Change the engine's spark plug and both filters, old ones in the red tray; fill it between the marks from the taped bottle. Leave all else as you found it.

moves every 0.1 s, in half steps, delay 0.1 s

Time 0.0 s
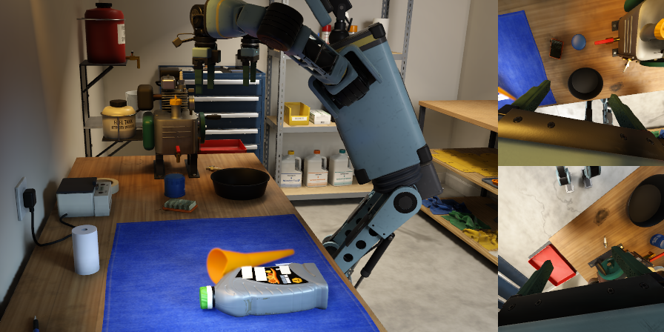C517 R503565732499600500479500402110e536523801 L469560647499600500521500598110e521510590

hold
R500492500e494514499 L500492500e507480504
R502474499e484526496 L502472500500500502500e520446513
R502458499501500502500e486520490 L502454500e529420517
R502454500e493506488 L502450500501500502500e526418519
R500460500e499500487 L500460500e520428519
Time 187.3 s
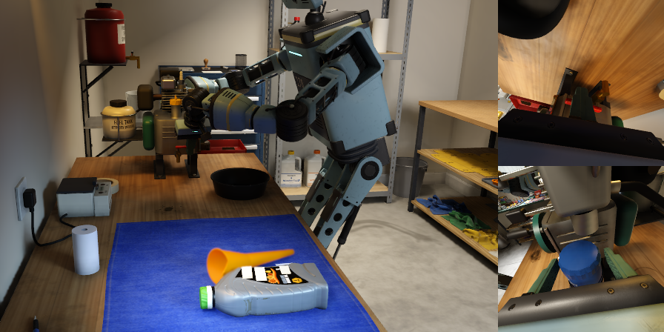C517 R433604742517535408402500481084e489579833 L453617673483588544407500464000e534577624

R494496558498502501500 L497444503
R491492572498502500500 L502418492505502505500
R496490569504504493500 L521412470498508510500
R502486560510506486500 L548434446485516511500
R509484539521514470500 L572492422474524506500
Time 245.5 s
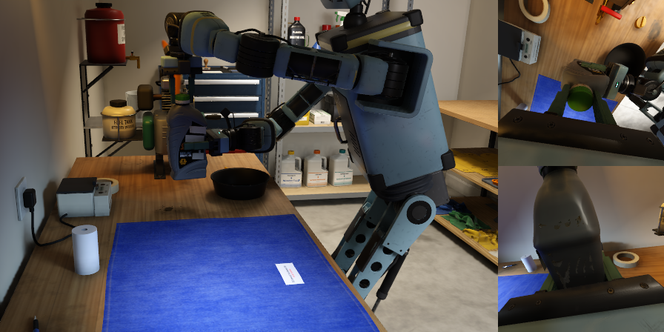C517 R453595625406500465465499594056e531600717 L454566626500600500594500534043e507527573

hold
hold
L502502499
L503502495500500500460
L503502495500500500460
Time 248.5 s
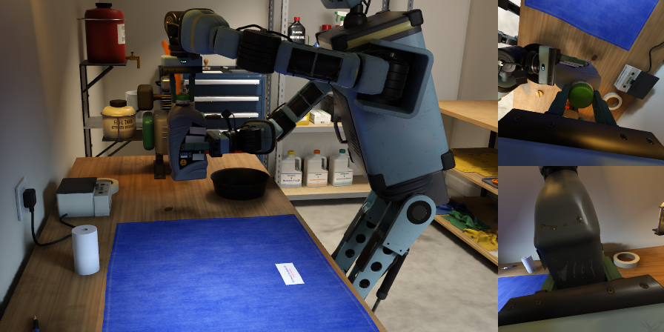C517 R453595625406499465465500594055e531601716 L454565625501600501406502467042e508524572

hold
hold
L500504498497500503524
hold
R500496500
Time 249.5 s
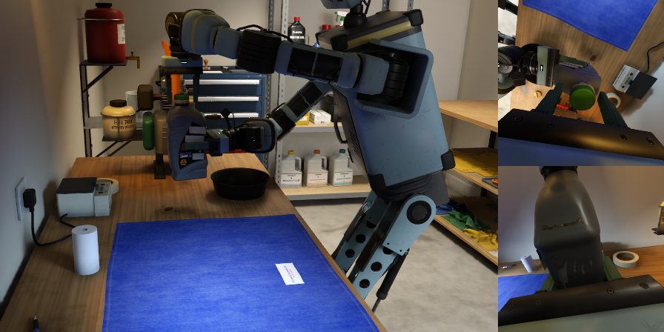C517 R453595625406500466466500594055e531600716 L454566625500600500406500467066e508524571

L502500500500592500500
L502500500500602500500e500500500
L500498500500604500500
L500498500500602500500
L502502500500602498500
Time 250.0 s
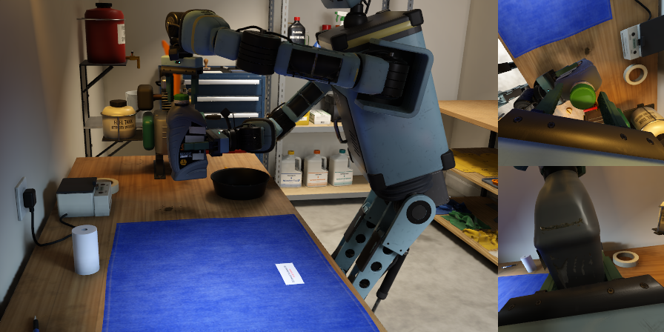C517 R453595625406500466466500594055e531600716 L454565625500600500411500545066e508525571

L502500500500604500500e498500501
L500498500502602500500
L500498500500602500500
L502500500500602500500e500498502
L501500502500602500500
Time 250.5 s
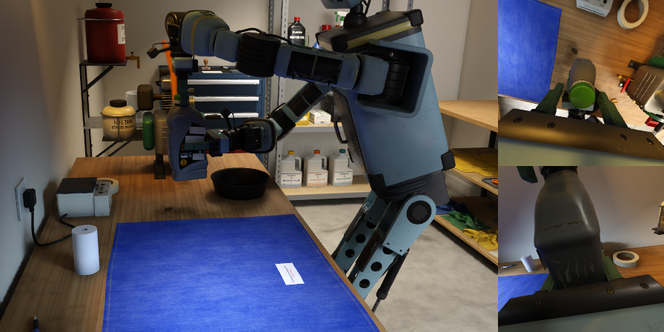C517 R453595625406500466466500594055e531600716 L454566625500600500486500599066e507527572

L500498500500602500500
L502500500500602500500
L502500500500602500500e500500498
L500500498500602500500
L500498500500602500500
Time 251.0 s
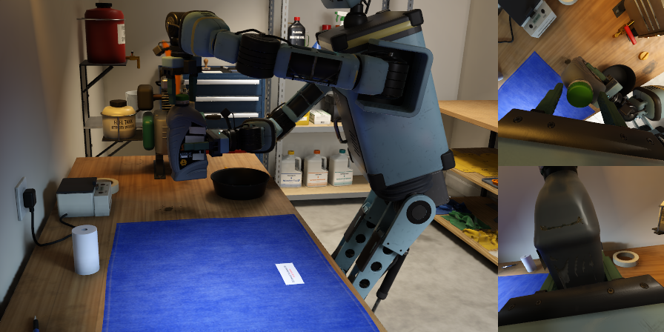C517 R453595625406501466466500594055e531600716 L454566625500600500574500567066e507527572

L502498500500602500500
L502500500500602500500e500498500
L500500500500602500500
L500498500500602500500
L502500500500602500500
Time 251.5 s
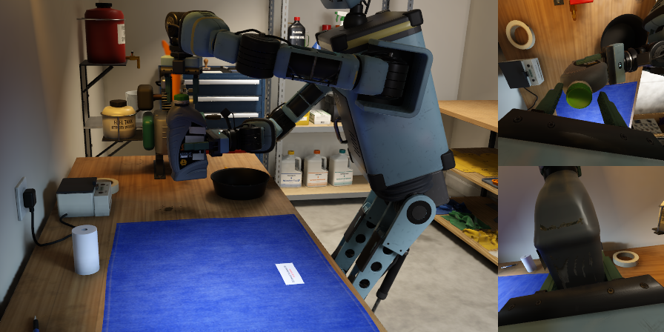C517 R453595625406500466466500594055e531600716 L454565625500600500597500478066e507527572

L502500500500602500500e500498498
L500500500500602500500
L500498500502604500500
L502498500502602500500
L502500499500578500500e500496500
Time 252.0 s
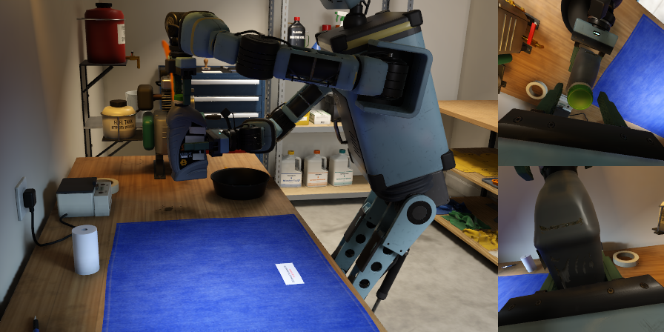C517 R453595625406500466466500594055e531601716 L454565625500600500536500407066e507528572

L500500500500538500500
hold
L502502500
L502500500500500500460
L500498500500500500460
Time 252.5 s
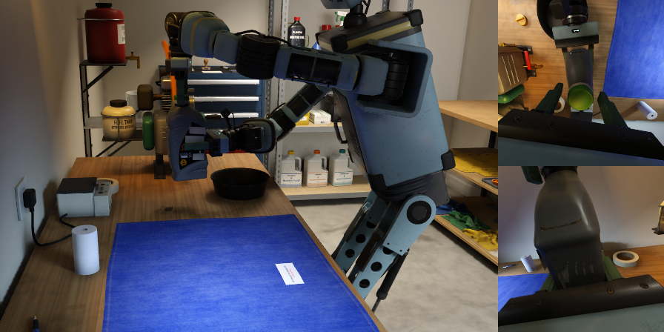C517 R453596625406501466466500594055e531600716 L454566625500600500501500400066e507528572

L500498500500500500460
L502500500500500500460
L502500500500500500490
L502500500500500500490
L502500500500476500490
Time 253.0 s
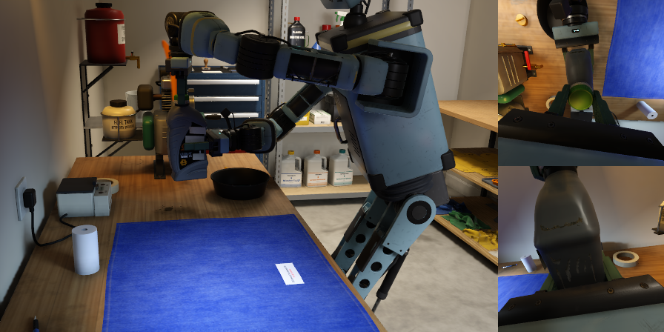C517 R453595625406500466466500594055e531600716 L454566625500600500501500400041e507528572

L502500500500436500500
L500500500500408500500
L500500500500398500500e500494500
L500500500500398500500
L502498499498398501500
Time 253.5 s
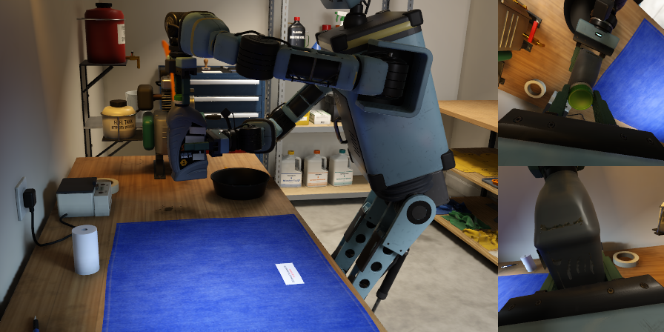C517 R453596625406500465465499594056e531600716 L454566625501600500558500418041e507527572

L502500499498396501500
L500500500500396502500e500496498
L500500498500398502500
L500500498498398501500
L500502498498398501500
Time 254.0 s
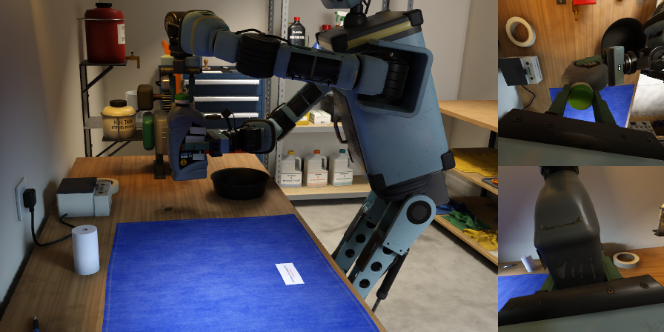C517 R453595625406499465465499594056e531600716 L454565625501600501600499502041e507527572

L500500498498396501500e500494498
L500500498498396501500
L502500499498396501500
L502500499498398501500
L502500499498398501500e500494498
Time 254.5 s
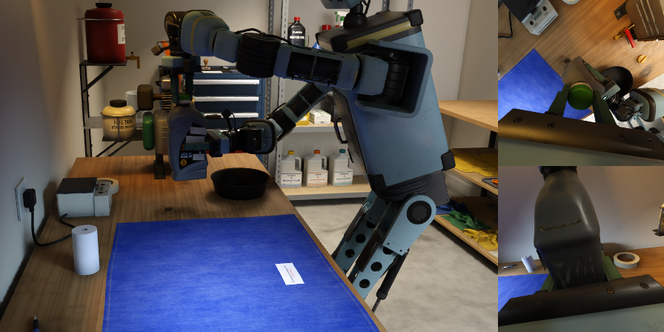C517 R453595625406499465465499594056e531601716 L454565625501600501555499583041e507527572

L500502498496398501500
L502500500496398501500
L502502500496398499500e501494502
L502502499498398500500
L502500499498398501500
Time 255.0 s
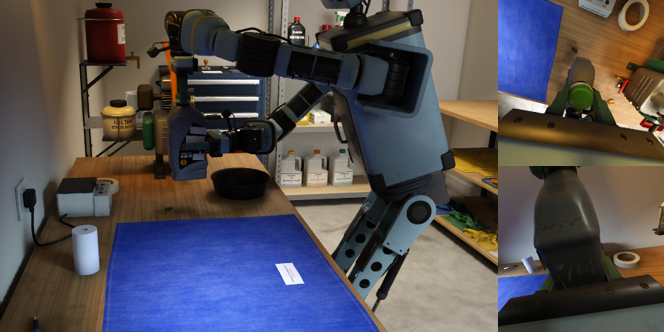C517 R453595625406499465465501594055e531601716 L454565625500600501463499593041e507526572

L502500499496398499500
L502500500496398499500e501492504
L502500500496398499500
L504500501496398499500
L504500499498398500500
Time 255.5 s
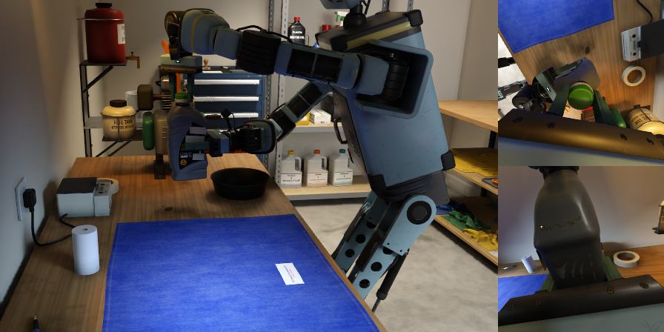C517 R453595625406500465465501594055e531601716 L454565625500600501402500522041e508525571

L502498499498420500500e501492502
L502492500498460500500
L501484502
L501484502
L500484500
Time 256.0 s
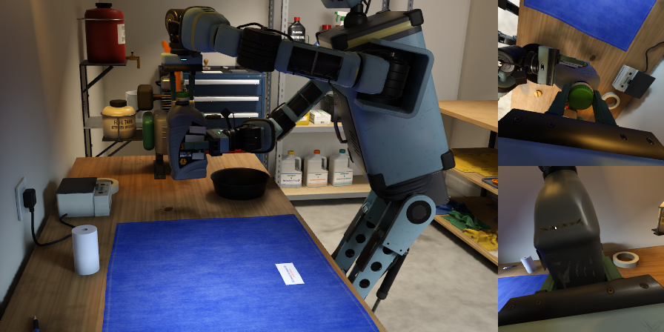C517 R453595625406500466466500594055e531600716 L454563625500600500406500466041e508523572

hold
hold
L502500500
hold
hold
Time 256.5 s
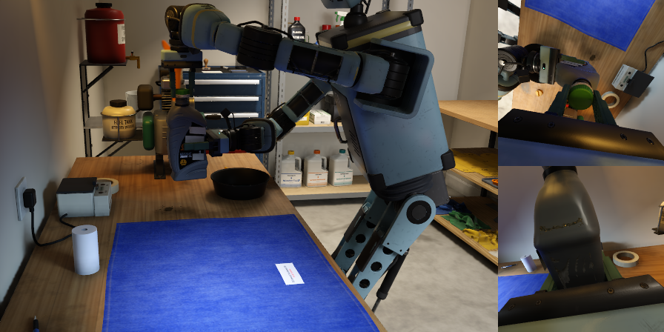C517 R453595625406501466466500594055e531600716 L454561625500600500406500467041e508522572

hold
hold
hold
hold
hold
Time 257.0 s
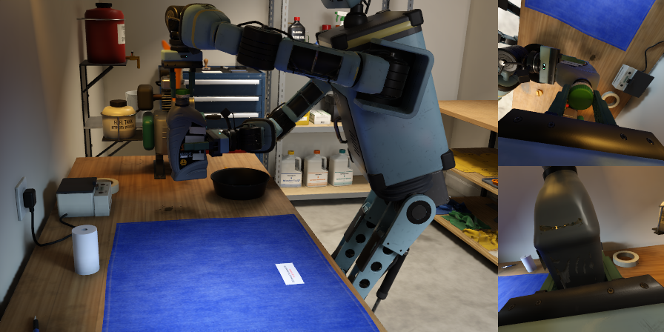C517 R453595625406501466466500594055e531600716 L454561625500600500406500467041e508522572

hold
hold
hold
hold
hold
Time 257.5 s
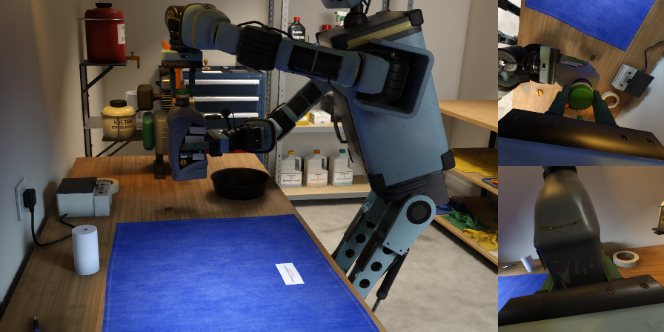C517 R453595625406501466466500594055e531600716 L454561625500600500406500467041e508522572

hold
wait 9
L506480493502502500500
L510464482505504503500
L518470451513512507500
L525490422518520510500
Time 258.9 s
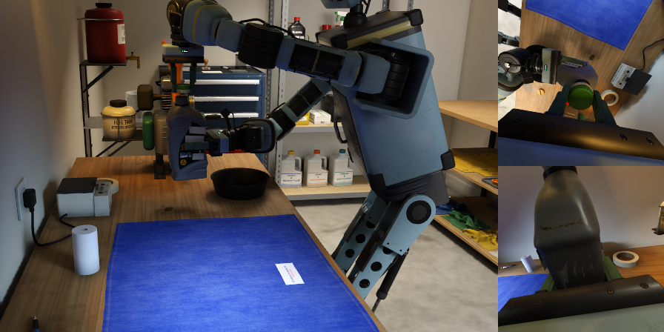C517 R453595625406500466466500594055e531600716 L456557622498600503405499469041e509521569

L530506415523522514500e542524366
R500494500 L538520425525524516500
R501476506 L550542444527526517500
R499454514 L560562463528528519500
R495432519498500500500 L568574473528528519500
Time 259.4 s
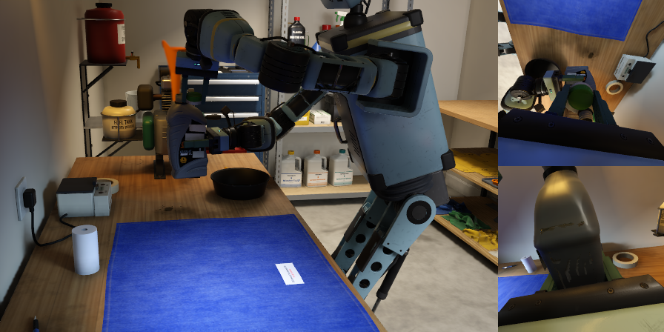C517 R453592626406501466466500594055e530600717 L466563603486595527401488490041e521530536

R494418525496502499500e472468522 L571578478528528519500
R494414527490504500500 L569578486529528517500
R494420527484506498500 L567576495527528517500
R492428525477508494500 L560570514525526516500
R493432523471508493500 L551564535525522516500
